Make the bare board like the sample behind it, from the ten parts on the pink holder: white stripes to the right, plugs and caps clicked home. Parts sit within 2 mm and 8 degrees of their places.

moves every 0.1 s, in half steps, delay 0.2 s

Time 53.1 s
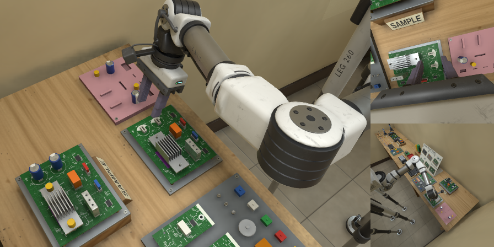C553 R488669392472594479439499580031e541602322

R441502599498500502500
R441502599
R439500599
R439500595
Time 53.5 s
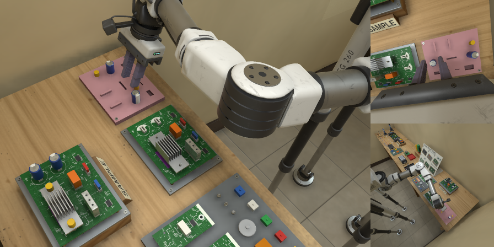C553 R476669412472594479439500579029e530604343

R445510586501502504500
R454522573
R470536549
R483542525
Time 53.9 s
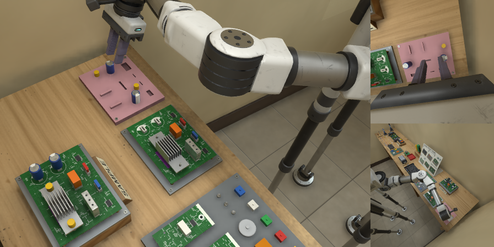C553 R464672432471593479440499580029e526608363

R493536507
R498522502
hold
R500504498
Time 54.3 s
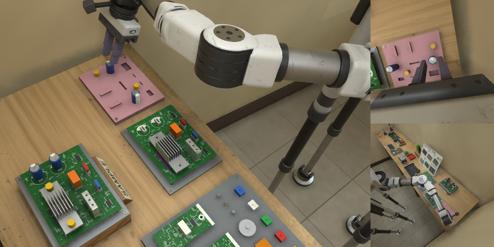C553 R463678434471593479440499580029e525612368

hold
hold
R500516500
R502532500502500498500
R502532500
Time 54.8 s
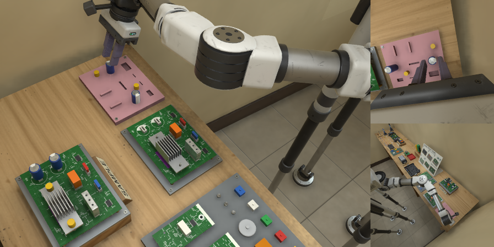C553 R463679434470593479440499580029e525613368

R500518500500500500500
hold
hold
hold
